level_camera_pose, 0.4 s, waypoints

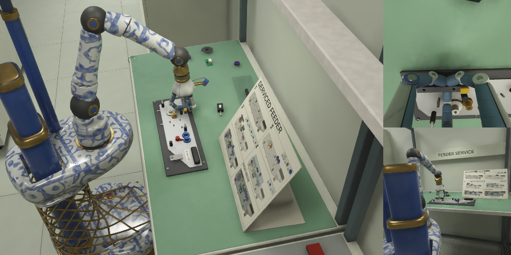R -92 1085 1314, 3 100 -1, -35 0 -94, 5, tips 0 -8 130, 6 2 130, -16 9 129. Base. Camera 1093, -4 67 74, 100 7 0
R477771579503600499465500406005t500500500i500500500m500500500 B500500500

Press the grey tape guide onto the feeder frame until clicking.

R477771579503600499465500406007t500499500i501501500m499500500
